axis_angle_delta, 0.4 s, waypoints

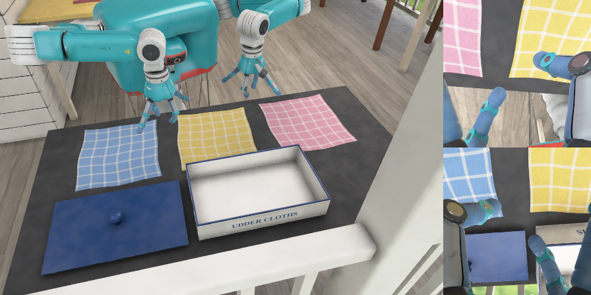R 456 -183 157, 1 0 -100, 94 35 1, 41, tips 0 -29 123, 94 0 111, 0 25 122, -94 0 111. L 465 114 143, 0 0 -100, 52 -85 0, 41, tips 0 29 122, 95 0 109, 0 -25 122, -95 0 109. Base. Camera 1173 -417 719, -63 37 -69, 53 85 -3

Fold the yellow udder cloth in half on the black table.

right position: -1.4 2.2 -1.3; rotation: 0.01 -0.01 -1.00 17.7; gripper: 4.7; thumb: 0.0 -0.1 0.1; index: 0.3 0.0 -0.3; middle: 0.0 0.5 0.1; ring: -0.3 0.0 -0.3
left position: 1.0 -1.3 -1.0; rotation: 0.04 -0.03 1.00 7.5; gripper: 4.7; thumb: 0.0 0.2 0.1; index: 0.1 0.0 -0.2; middle: 0.0 -0.5 0.1; ring: -0.1 0.0 -0.2
